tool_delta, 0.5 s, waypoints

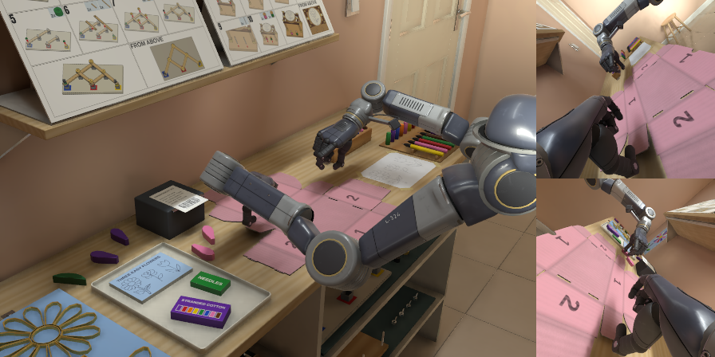R 166 670 1417, -30 95 -12, -64 -30 -71, 30, tips 16 16 107, 16 78 108, 6 44 74, -10 40 66, -22 39 60. L -5 676 1194, 2 96 29, -51 26 -82, 31, tips 16 -15 107, 16 -78 108, 6 -44 74, -10 -40 66, -22 -39 60. Base. Camera 727, 1 44 90, 100 -2 0

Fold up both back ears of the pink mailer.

R480483531503499501499t500501500i499500500m500500500l500500500 L490514524502499499500t500500500i499500500m500500500r500500500l500500500
